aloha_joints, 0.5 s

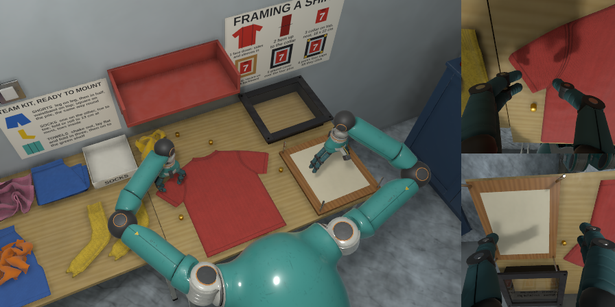R joints -58 105 121 116 117 -108 -49, 356 -382 197, 0 0 -100, 0 100 0, 126, tips 0 -75 146, 12 74 147, -12 74 147. L joints 118 64 -68 89 -84 98 -38, 580 188 74, -1 0 -100, -1 -100 0, 49, tips 0 32 146, 12 -34 147, -12 -34 147. Torso joints 287. Base. Camera -312 346 1491, 53 -25 -81, -41 -91 1
[2.062, 1.113, -1.180, 1.546, -1.465, 1.716, -0.664, 0.39, 0.000, 0.032, 0.146, 0.012, -0.034, 0.147, -0.012, -0.034, 0.147, -1.006, 1.825, 2.109, 2.018, 2.038, -1.893, -0.860, 1.00, 0.000, -0.075, 0.146, 0.012, 0.074, 0.147, -0.012, 0.074, 0.147, 0.287, 0.000, 0.000, 0.000]

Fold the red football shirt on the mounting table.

[2.028, 1.115, -1.191, 1.495, -1.495, 1.684, -0.729, 0.25, 0.000, 0.022, 0.144, 0.012, -0.024, 0.145, -0.012, -0.024, 0.145, -1.006, 1.824, 2.109, 2.019, 2.038, -1.893, -0.860, 1.00, 0.000, -0.075, 0.146, 0.012, 0.074, 0.147, -0.012, 0.074, 0.147, 0.287, 0.000, 0.000, 0.000]
